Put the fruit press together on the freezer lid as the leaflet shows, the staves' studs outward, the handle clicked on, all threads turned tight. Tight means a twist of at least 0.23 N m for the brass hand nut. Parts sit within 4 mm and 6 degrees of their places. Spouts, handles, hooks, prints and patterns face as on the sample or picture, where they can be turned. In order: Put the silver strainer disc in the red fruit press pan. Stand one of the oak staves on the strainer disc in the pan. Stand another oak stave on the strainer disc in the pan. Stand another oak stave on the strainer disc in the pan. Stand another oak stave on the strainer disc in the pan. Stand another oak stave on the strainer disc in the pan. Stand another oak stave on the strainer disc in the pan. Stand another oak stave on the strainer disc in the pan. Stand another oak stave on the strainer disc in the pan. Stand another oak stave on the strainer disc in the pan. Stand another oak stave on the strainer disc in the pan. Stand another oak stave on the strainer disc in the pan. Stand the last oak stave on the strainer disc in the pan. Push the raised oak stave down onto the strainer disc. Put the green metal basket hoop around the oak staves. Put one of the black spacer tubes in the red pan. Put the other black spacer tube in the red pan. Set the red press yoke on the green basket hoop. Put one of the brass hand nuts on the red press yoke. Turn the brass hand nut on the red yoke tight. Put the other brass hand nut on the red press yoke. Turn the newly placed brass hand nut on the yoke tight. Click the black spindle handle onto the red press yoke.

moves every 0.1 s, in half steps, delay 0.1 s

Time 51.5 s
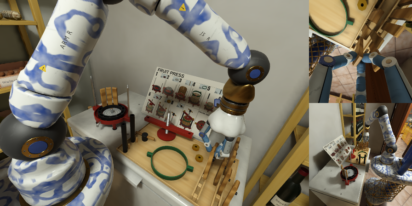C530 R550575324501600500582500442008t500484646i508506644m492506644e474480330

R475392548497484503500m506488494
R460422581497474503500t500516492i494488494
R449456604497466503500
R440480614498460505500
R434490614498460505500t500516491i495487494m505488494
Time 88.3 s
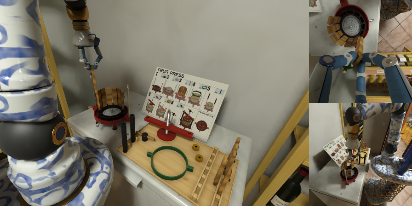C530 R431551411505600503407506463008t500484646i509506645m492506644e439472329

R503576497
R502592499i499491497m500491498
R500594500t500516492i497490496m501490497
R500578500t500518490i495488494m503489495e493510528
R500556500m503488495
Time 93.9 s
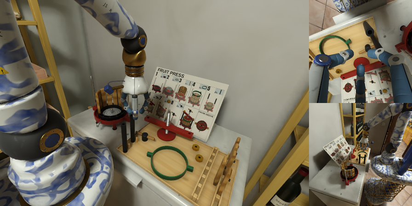C530 R492575357501600502509498600032t500476647i521512647m479512647e443469307

R597504423498590501500
R601504426497592499500
R602506430497590499500
R605506433497590499500
R611506437497592499500
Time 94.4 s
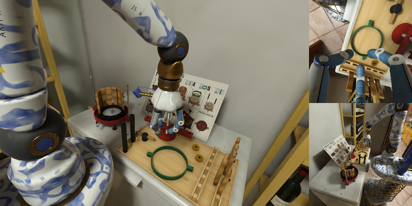C530 R517576338500600501580500561032t500476647i521512647m479512647e453471317

R612506441497592499500e576526561
R614506445499590498500
R616504450499590498500
R614504451499588498500
R609510455499582498500
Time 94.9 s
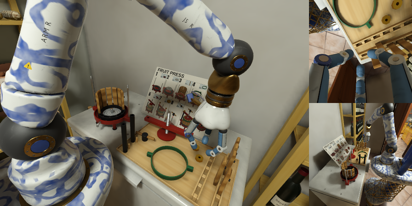C530 R546577323499600500598501481032t500476647i521512647m479512647e476481330

R585526466499564498500
R559540476499544498500
R532542488499524498500
R512532498
R501518502
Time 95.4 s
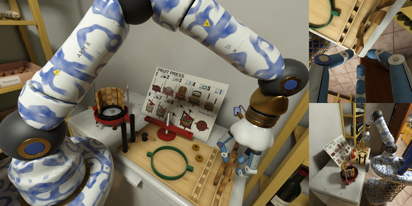C530 R563585316500600500581501442032t500476647i521512647m479512647e490491333

R500506500
hold
hold
R499514498
R499530496t500504500i497498500m503498500
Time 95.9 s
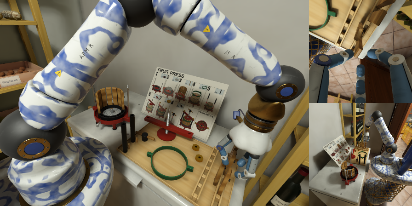C530 R563588316500600500581500442032t500476647i521512647m479512647e491491334

R499536498t500509500i492495500m508495500
R500534500t500510500i491495500m509495500
R500522500t500505498i493496497m506496497
Rt500501499i498499499m502499499
Rt500506497i493495496m506496496
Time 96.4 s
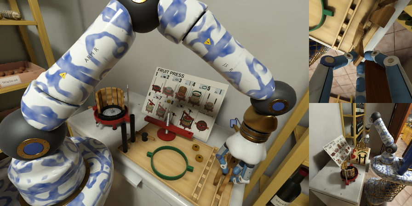C530 R563594315500600500581500442016t500483646i514508646m487508646e493493334

Rt500513495i487492493m512492494
Rt500517492i481488489m518489490
Ri483488489m515489490
Ri487488491m512489492
Rt500511495i496491496m504492496
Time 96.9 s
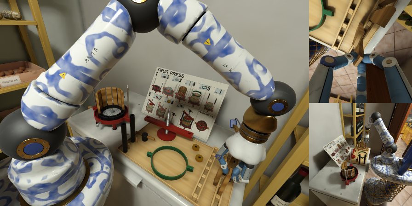C530 R563594315500600500581500442008t500485646i508507644m493507644e493493334

R500498500
R500488500m503491496
R500474500t500513494i496490496
R500448500
R500424500
R498398501
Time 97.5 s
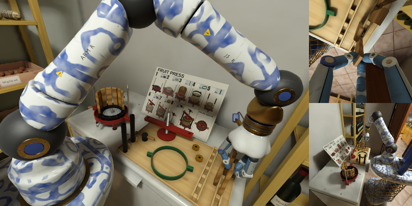C530 R563584315500600500581500442008t500485647i509507645m492507644e489490333

R495382504500498500500t500516492i495489495m504490496
R481378518498496501500t500517491i493488494m506488495
R464386535498496501500t500518490i492487492m507487493
R441412558501492502500t500517491
R422438576501490502500i493487493m506487494e420462498
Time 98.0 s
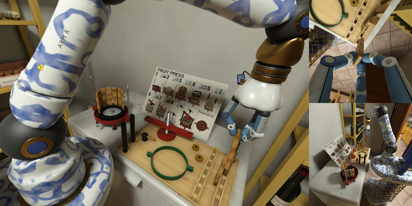C530 R556555323501600500584499445008t500485647i508506644m492506644e475480330

R413458588499488503500t500516492i487491491m513491491
R407468594500488504500
R405474593501488504500
R406474593501486504500
R407474593501486504500
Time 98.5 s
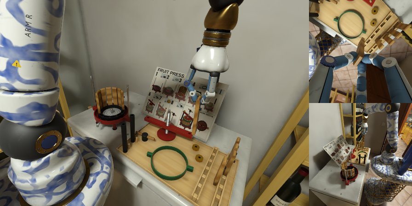C530 R532546346500600500589500455007t500485647i507507644m494507644e455472323

R409474594500488504500
R407472593501488504500
R407474593501488502500
R407474593501488502500
R407474593501488504500
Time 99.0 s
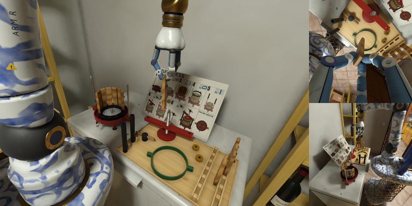C530 R508539371499600500594501465007t500485647i507507644m494507644e447470317

R409474594501486504500
R407472593501486504500
R407472593501488504500
R408474592501488504500
R408476592501488502500
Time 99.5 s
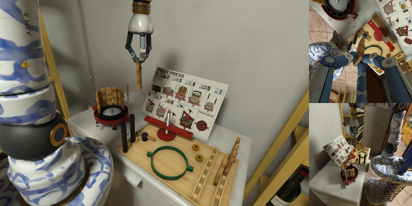C530 R484531395497600500597503476007t500485647i507507644m494507644e445471324

R410484591503488501500i489489491m511489491
R419518581503488503500
R432554568501490504500
R460576543
R483578517503498501500
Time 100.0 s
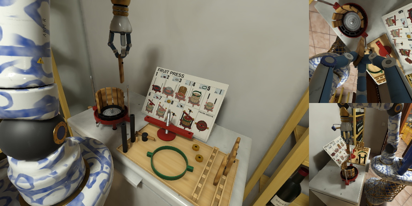C530 R464539415496600500599504484006t500485647i506507643m495507643e442474337

R498560501i489490492m510490492
R501538497
R502518499
Rt500511494i494493496m505493496
hold
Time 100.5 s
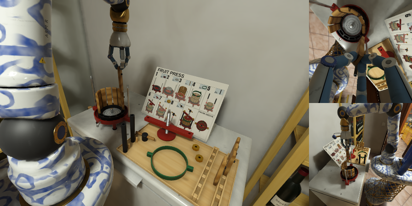C530 R464548415495600501599505485006t500485647i506507643m495507643e442474337

R500498500
R500502500
R501512502496502501500
R501528504495502504500
R501556504497502503500e494508524
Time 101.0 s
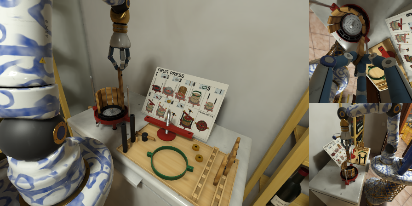C530 R464551415494600499599506484006t500484647i506507643m494507643e442475339

R502580499
R499592498t500513494i493493495m506493495
R500594500t500514493i491492494m508492494
R502574499t500516492i490491493m510491493
R502550499i489490492m511490492
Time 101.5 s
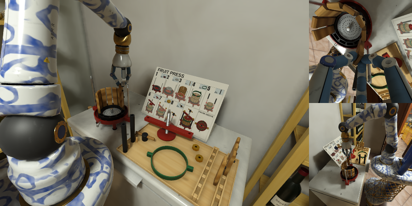C530 R464573415494600499598506483006t500485647i506507643m494507643e441478346

R499534498
R498526501t500514493i492492494m508492494
R500522500t500512494i494494496m505494496
R500524500
R500526500
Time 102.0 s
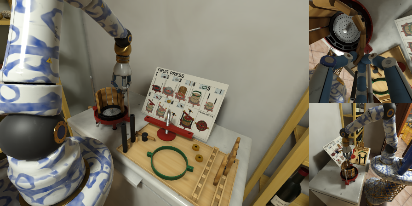C530 R464581415494600499598506483006t500485647i506507643m494507643e442480349

R500524500t500512495
hold
R502504499
Rt500513494i493492495m507492495
Rt500515492i491491493m509491493
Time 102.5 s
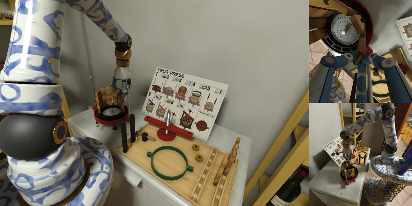C530 R464584415494600499598506483006t500485647i506507643m494507643e442480350

Rt500512494i492493495m508493495
R499502498t500504498i497498498m503498498
R500500500t500499500i501500500m499500500
R500500500t500499500i501501500m499501500
Rt500498500i502501500m498501500
Rt500498500i502501500m498501500
Rt500495500i506503501m494502501
Ri508502502m492502502
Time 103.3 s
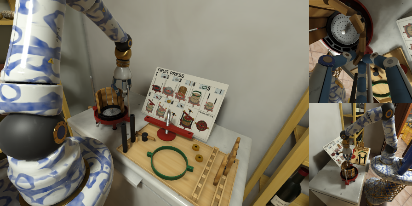C530 R464584415494600499598506483013t500481647i509509644m491509644e442480350

Ri508502502m492502502
R500496500i506501502m494502502
R500486500t500498499i506502501m494502501
R500472500m495502501
R500444500t500499500
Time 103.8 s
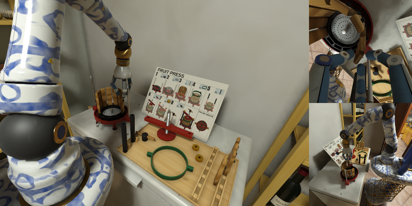C530 R464581415494600499598506483029t500476646i519511646m481512646e442480349

R501416497
R506392493498502501500
R520382484
R552408461499506498500
R586446438499510498500
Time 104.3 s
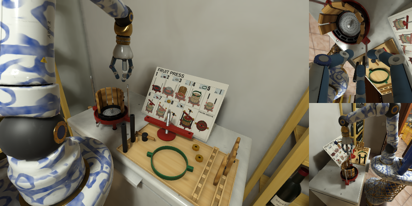C530 R469556411494600499598506481031t500476647i520512646m480512646e443475338

R606486424497512499500
R609514421497512499500
R607528420499512498500
R608528419499512496500
R609528421499512496500
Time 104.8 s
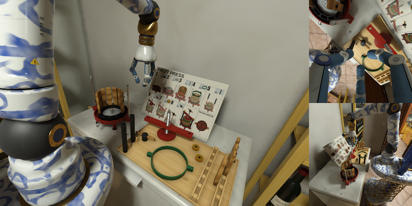C530 R498558390495600499595505470031t500476647i520512646m480512646e449473332

R609528421499512496500
R609528421499512496500
R610528418499512496500
R611528420500512496500
R609528421500512496500
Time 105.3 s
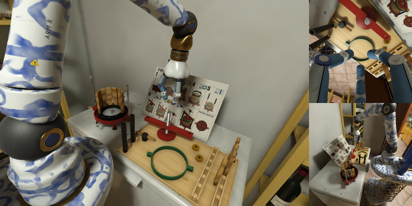C530 R527566369497600500592503460031t500476647i520512646m480512646e460476335

R608528419499512496500e561530526
R609528421499512496500e569536523
R611528420500512496500e578540516
R609528421501510497500
R611528420500512496500
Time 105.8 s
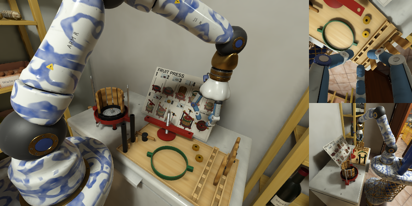C530 R556573347498600500587501451031t500476647i520512646m480512646e479486340

R606530424500512496500
R585540441500508496500
R559552459501506497500
R531546480
R511534496
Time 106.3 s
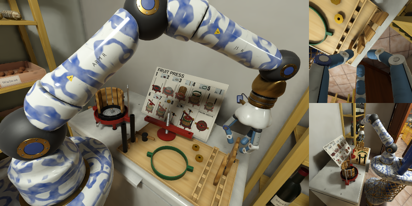C530 R575584333499600500583501444031t500476647i520512646m480512646e497499337

R501518502
R499506503499500498500
hold
R500498500
R500500500
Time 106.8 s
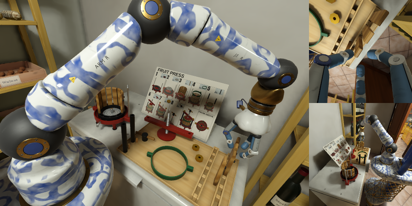C530 R575587333500600500583499444031t500476647i520512646m480512646e497499338

R499514498
R499528498500498500500t500503500i499499501m501499501
R499536498t500509500i494496501m506496501
R500534500500498500500t500512500i490494500m510494500
R498520501t500502499i497498499m503498499
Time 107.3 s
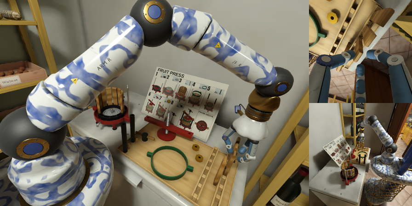C530 R575593332500600500584500445020t500484647i516509647m484510647e499501338

R500506500t500507497i491495496m509495496
Rt500512493i486491491m514491491
Rt500516492i482489489m518489489
Ri486489491m514490491
Rt500515493i490489493m510490493
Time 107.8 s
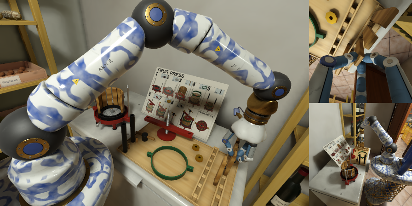C530 R575594332500600500584500446008t500486646i508508644m492508644e499501338

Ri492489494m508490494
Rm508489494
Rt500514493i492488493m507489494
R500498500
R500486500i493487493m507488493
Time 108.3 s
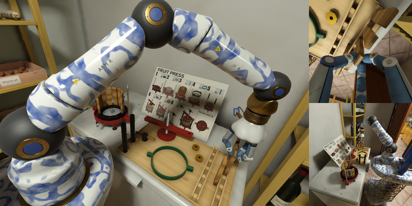C530 R575594332500600500584500446008t500486646i508507644m492507644e499501338

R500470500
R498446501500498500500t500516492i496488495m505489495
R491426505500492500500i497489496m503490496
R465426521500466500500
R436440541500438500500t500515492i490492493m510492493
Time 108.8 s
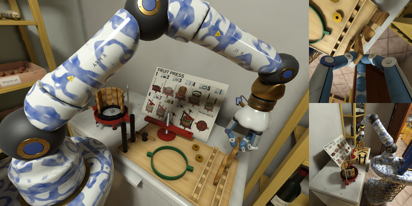C530 R572580334501600500589499455006t500484647i506506643m493506643e493494336

R417460552500420500500
R412474556502412499500
R408480558500408500500
R407478560499406498500
R407478560500408500500
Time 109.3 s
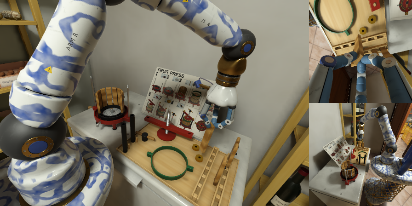C530 R549572349502600501595497532006t500485646i506506643m494506643e474480332

R409480560500408500500
R409480560500406500500
R407480560499406498500
R408480558499408498500
R408478558497410499500
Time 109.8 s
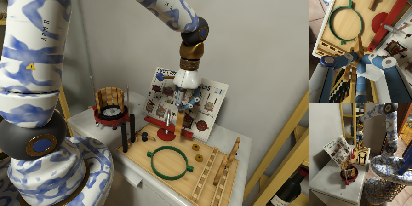C530 R525567365503600502539496592006t500485646i506506643m494506643e458473325

R409478560497410499500
R411480559499410498500
R408480558499408498500
R410480555499408498500
R407480554497408499500
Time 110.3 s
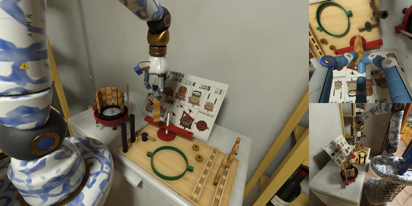C530 R501561381504600503457499590006t500485646i506506643m494506643e449470320

R406480552497408499500
R405478548499410498500
R403478543499410498500i491490493m509491493
R400478540497408497500
R399480538497408497500
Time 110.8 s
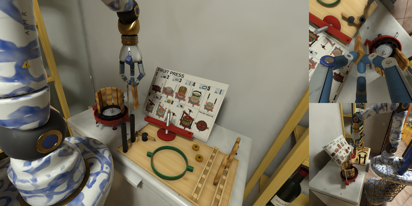C530 R475556393504600504404503527006t500485646i506506643m494506643e444470318

R397480534497410497500
R397480532497410499500
R397480528497410499500
R400480524497414499500
R413482520497426499500
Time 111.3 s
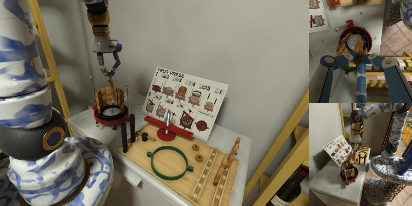C530 R448550401504600504415506448006t500485646i506506643m494506643e441470319

R430486518499440498500
R454492513500460500500
R472494506500476500500
R488498502498488501500
hold
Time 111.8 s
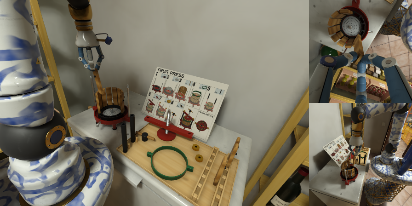C530 R436548404504600504438506422006t500485646i506506643m494506643e440470322

hold
hold
R504494499498500505500
R506488500491496510500
R507486502490494512500
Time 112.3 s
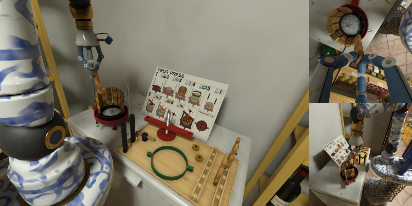C530 R437547404500600501439501421006t500485646i506506643m494506643e441470323

R507488502490494512500
hold
R503498501497500503500
hold
hold
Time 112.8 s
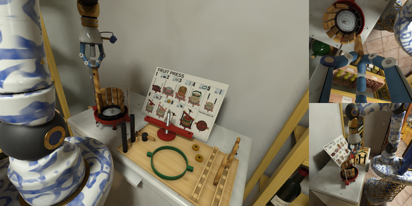C530 R438546404494600496441493420006t500485646i506506643m494506643e442471326

R502512499
R502530499
R502558499
R503582501i492489493m509490493
R500594500
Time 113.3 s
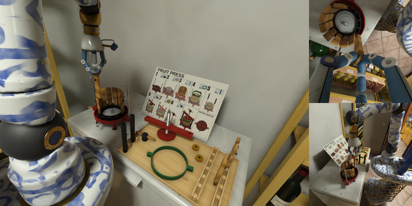C530 R438557404494600496441493420005t500485646i506506643m494506643e443472329

R500592500
R500572500t500515492i491492493m510492493
R500550500
R500534500
R500524500
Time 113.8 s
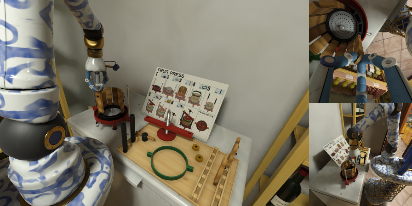C530 R438575404494600496441493420005t500485646i506506643m494506643e445474335

R500524500
R502524499
R500526500e496506512
R501528497
R501528497
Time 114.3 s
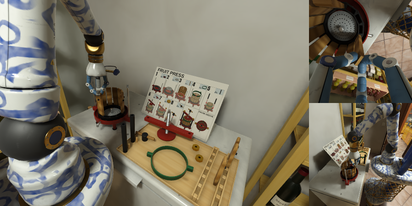C530 R438579404494600497441494420006t500486645i505508642m494508642e445474337

R502526499
hold
hold
R502510499
R502498499
R500488500
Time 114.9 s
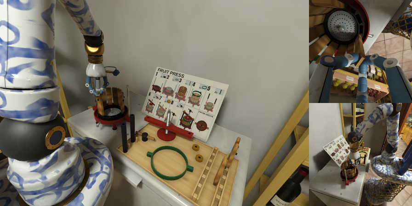C530 R438579405495600497440494420007t500487644i506509643m494509643e445474337

R500480500
R500482500
Rm509490493
hold
R500498500
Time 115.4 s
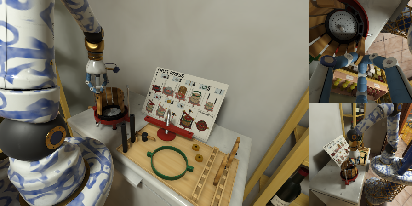C530 R438576405494600496441493420006t500486646i506508643m495508643e444474336

hold
R500502496509500495500
R500508494518502491500
R500512494516502492500
R501520497509500495500
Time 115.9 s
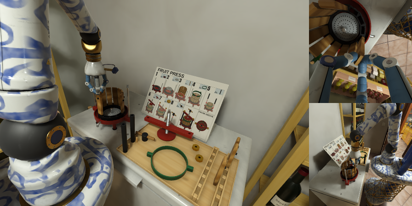C530 R438577404499600505440503420006t500486646i506508643m495508643e443473331

R501524502
R500524500502500499500
R501524497
hold
hold
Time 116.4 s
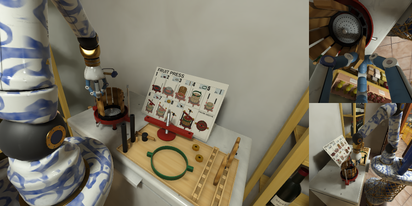C530 R438581404500600507440505420006t500486645i506508643m494508643e443473333

hold
R500502500t500510495i493492495m507492495
R500500500t500504499i497497499m502497499
R500500500t500499500i501500500m499500500
Rt500499500i501501500m499501500
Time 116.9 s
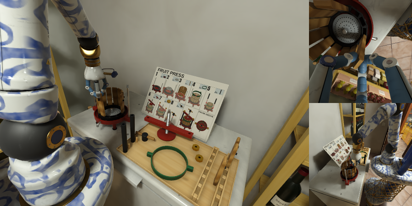C530 R438581404500600507440505420008t500485646i506508643m494508643e443473332

Rt500498499i502501499m499501499
Ri502501500m498501500
Rt500497500i503501500m497501500
Rt500497500
R500498500i503501500m496501500
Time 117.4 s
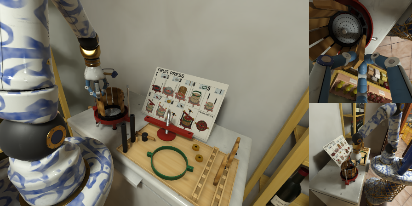C530 R438581404500600506440505420015t500481645i509510643m491510643e443473333

R500488500t500496501i507502502m493502502
R502472499500502500500t500496501i508502503m491502503
R511450494500510500500i508501503m492501503
R522440485499524503500i506501502
R547458472499550503500m497500501
